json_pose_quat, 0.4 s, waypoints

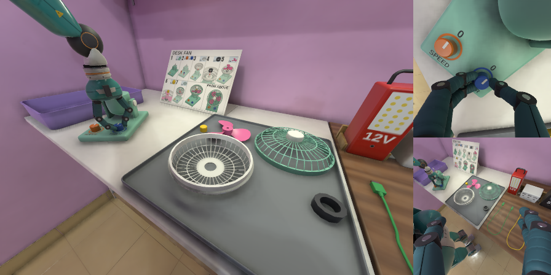R 307 -189 426, 39 63 -67, 79 -60 -11, 126, tips 0 -75 146, 12 74 147, -12 74 147. L 246 582 46, 0 -2 -100, 100 2 0, 17, tips 0 19 145, 12 -16 146, -12 -15 146. Base. Head 46 32. Camera 169 64 258, 59 61 -53, 72 -70 0
{"right": {"position": [0.307, -0.189, 0.426], "rotation": [0.225, -0.828, -0.386, -0.339], "gripper": 0.126, "thumb": [0.000, -0.075, 0.146], "index": [0.012, 0.074, 0.147], "middle": [-0.012, 0.074, 0.147]}, "left": {"position": [0.246, 0.582, 0.046], "rotation": [0.007, 0.701, 0.714, -0.007], "gripper": 0.017, "thumb": [0.000, 0.019, 0.145], "index": [0.012, -0.016, 0.146], "middle": [-0.012, -0.015, 0.146]}, "base": [0.000, 0.000, 0.000], "head": [0.801, 0.560]}

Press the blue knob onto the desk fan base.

{"right": {"position": [0.307, -0.188, 0.426]}, "left": {"position": [0.246, 0.581, 0.036], "rotation": [0.007, 0.700, 0.714, -0.009], "gripper": 0.002, "thumb": [0.000, -0.005, 0.134], "index": [0.012, 0.002, 0.139], "middle": [-0.012, 0.004, 0.138]}}
